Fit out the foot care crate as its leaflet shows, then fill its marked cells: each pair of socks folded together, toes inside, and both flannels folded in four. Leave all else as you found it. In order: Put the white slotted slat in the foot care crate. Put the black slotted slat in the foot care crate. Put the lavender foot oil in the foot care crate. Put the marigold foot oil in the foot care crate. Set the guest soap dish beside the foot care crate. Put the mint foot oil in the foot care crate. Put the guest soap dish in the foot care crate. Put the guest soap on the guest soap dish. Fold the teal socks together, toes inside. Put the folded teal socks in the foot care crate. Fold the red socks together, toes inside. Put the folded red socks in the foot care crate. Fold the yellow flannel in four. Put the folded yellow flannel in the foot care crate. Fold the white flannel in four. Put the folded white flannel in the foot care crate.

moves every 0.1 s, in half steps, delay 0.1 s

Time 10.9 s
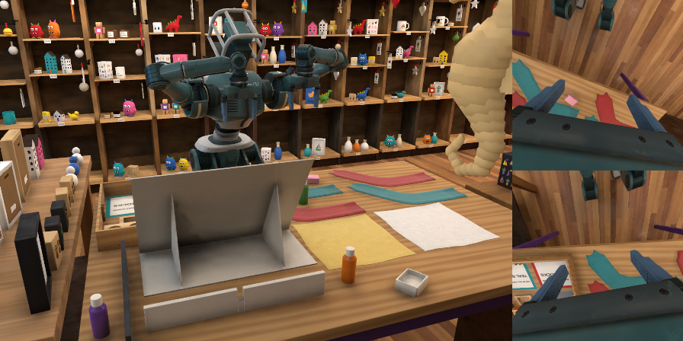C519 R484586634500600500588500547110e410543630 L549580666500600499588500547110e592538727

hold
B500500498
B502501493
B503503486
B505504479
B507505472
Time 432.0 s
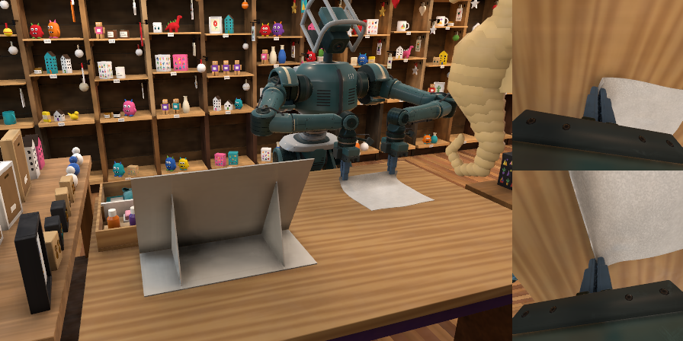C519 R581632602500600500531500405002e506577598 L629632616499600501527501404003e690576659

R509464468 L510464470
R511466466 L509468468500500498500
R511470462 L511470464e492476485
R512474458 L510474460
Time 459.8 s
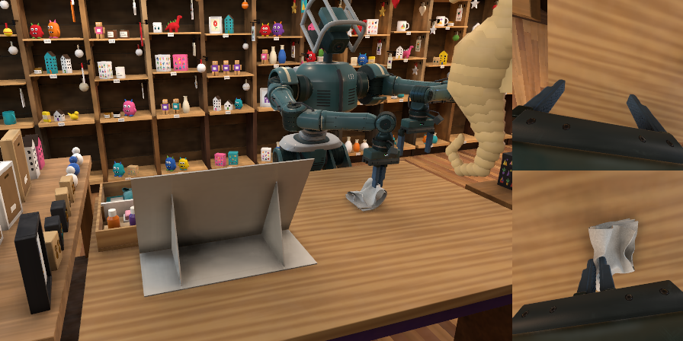C519 R600626567497600499405497469008e532573596 L648614616500600500405500469110e699564670

R478444501
R476444502502500498500
R469446498502500498500
R464452499
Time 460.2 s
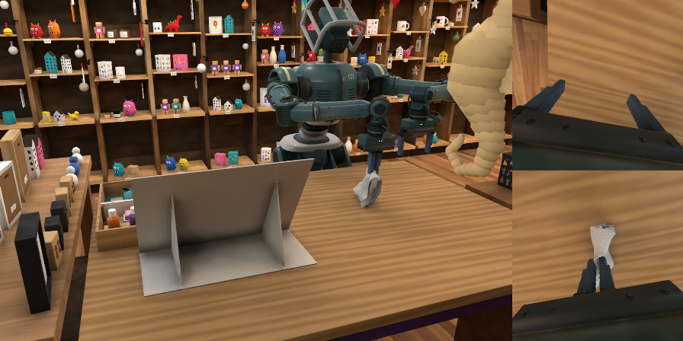C519 R595614567499600500405499469008e525569595 L648614616500600500405500469110e699564670

R453458497502500500500
R449462496
R445464494
R448466494e452468503
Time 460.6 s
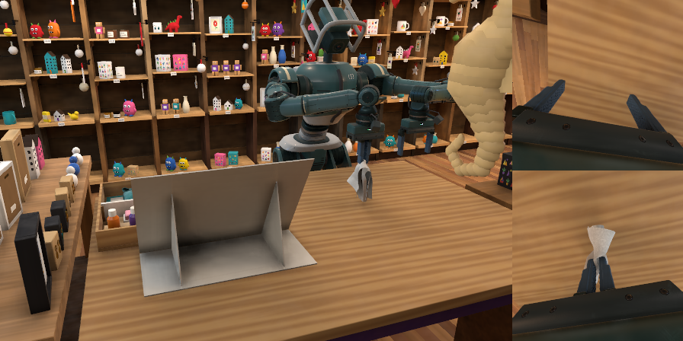C519 R584605566500600500405500469008e516565595 L648614616500600500405500469110e699564670

R467478497e468470503
R488492500
hold
hold
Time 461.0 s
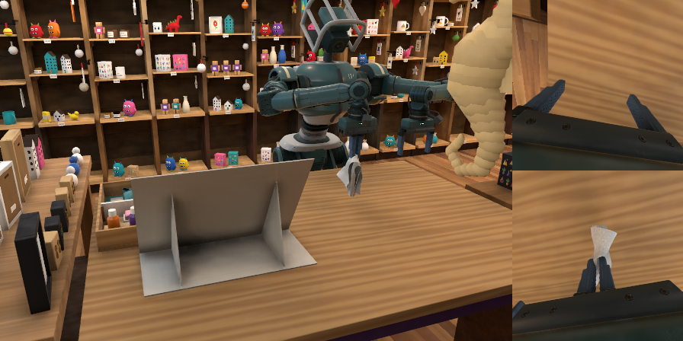C519 R580603566499600501405500469008e512561595 L648614616500600500405500469110e699564670

hold
hold
hold
hold
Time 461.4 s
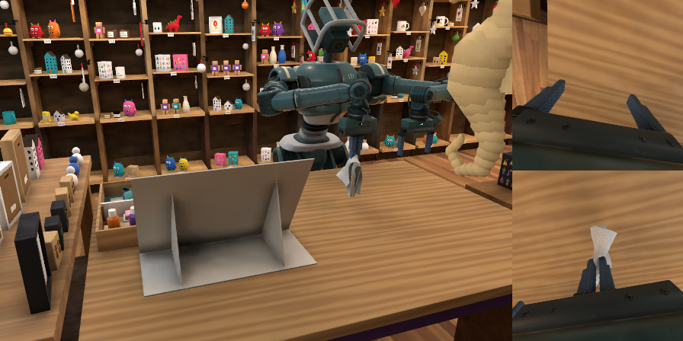C519 R580603566499600501405500469008e512561595 L648614616500600500405500469110e699564670

hold
hold
hold
hold
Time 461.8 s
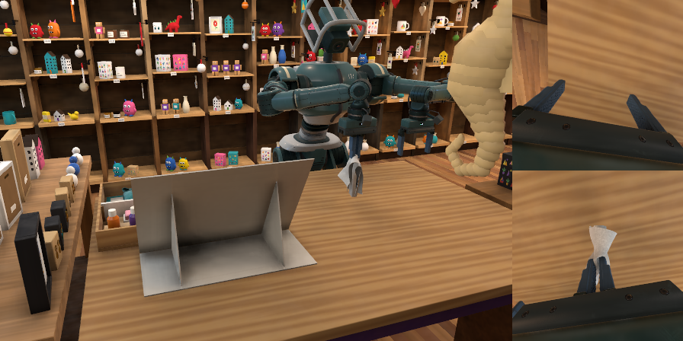C519 R580603566499600501405500469008e512561595 L648614616500600500405500469110e699564670

hold
hold
hold
hold
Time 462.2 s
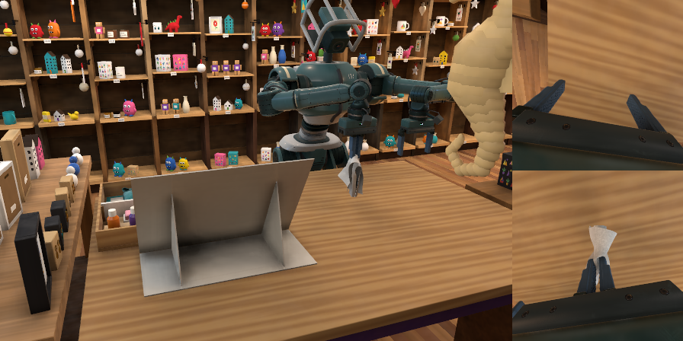C519 R580603566499600501405500469008e512561595 L648614616500600500405500469110e699564670

hold
hold
hold
hold
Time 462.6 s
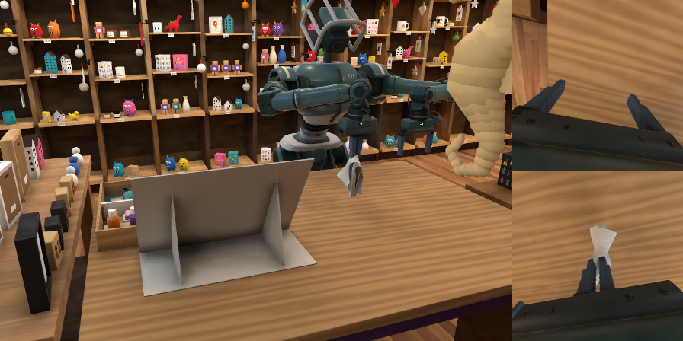C519 R580603566499600501405500469008e512561595 L648614616500600500405500469110e699564670

hold
hold
hold
B500497500
B500492500
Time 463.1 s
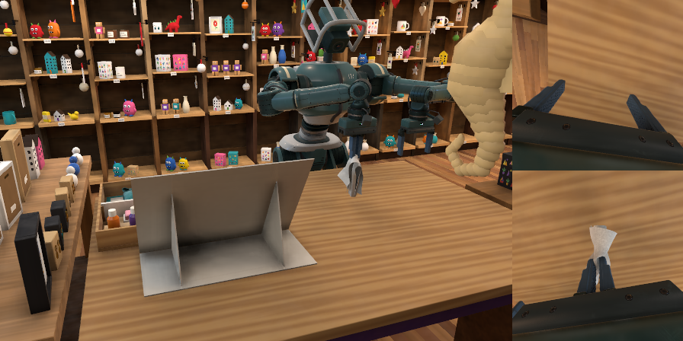C519 R580603566499600501405500469008e512561595 L648614616500600500405500469110e699564670

B500487500
R498500498 B500482499
B499478499
B499475500
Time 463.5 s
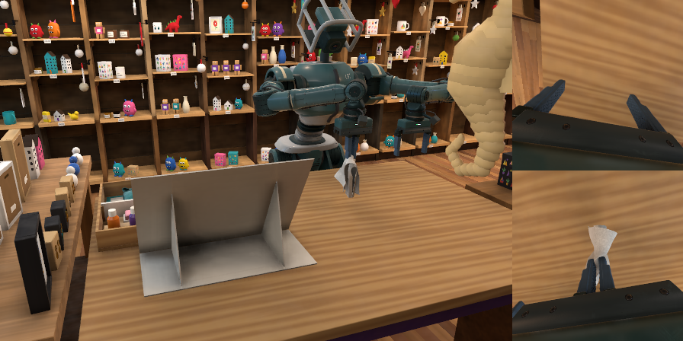C519 R575603564499600501405500469008e508561593 L643614614500600500405500469110e694564668

B500472500
B500469499
B500466499
B499463499
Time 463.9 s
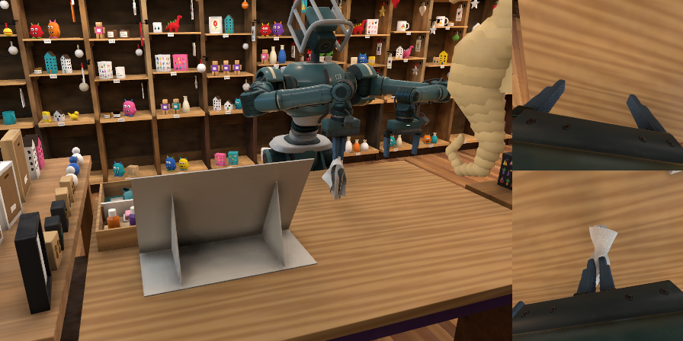C519 R562603560499600501405500469008e493561589 L630614610500600500405500470110e679564663

B499462500
B499462499
B500462499
B500461499
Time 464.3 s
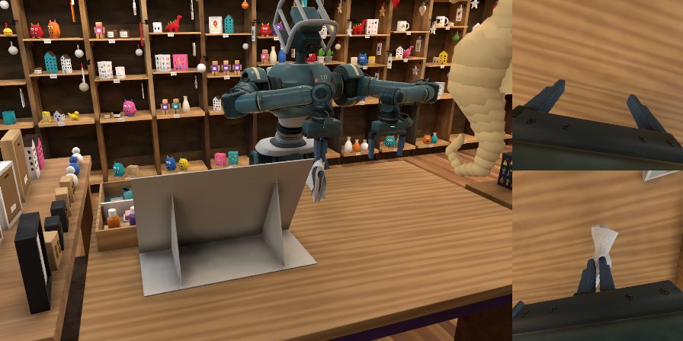C519 R546603556499600501405500470008e477561584 L615614605500600500405500470110e664564658

B499462500
B499463500
B499466499
B500468499
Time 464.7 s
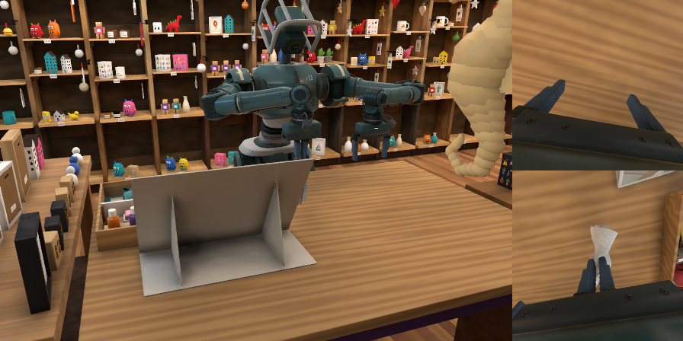C519 R531603551499600501405500470008e462561580 L599614600500600500405500470110e649564653

B500471499
B500474500
B499478500
B500481500
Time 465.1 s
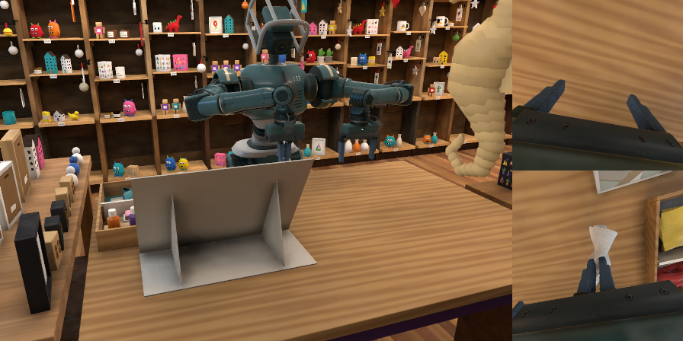C519 R519603547500600501405500470008e451561577 L588614596500600500405500470110e638564650

B500486499
B500490499
hold
hold
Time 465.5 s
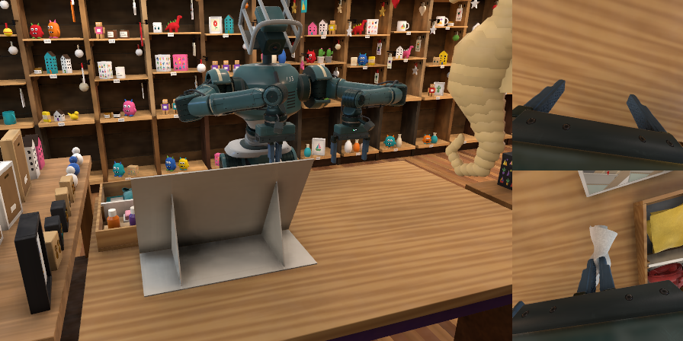C519 R514603546500600501405500470008e446561575 L582614595500600500405500470110e634564648

hold
hold
hold
hold
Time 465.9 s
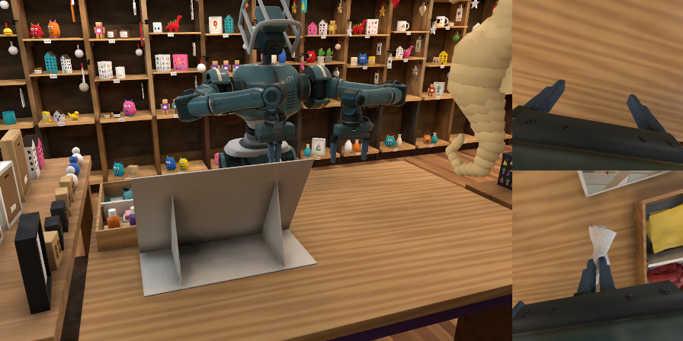C519 R514603546499600501405500470008e447561575 L583614595500600500405500470110e634564648

hold
hold
hold
hold
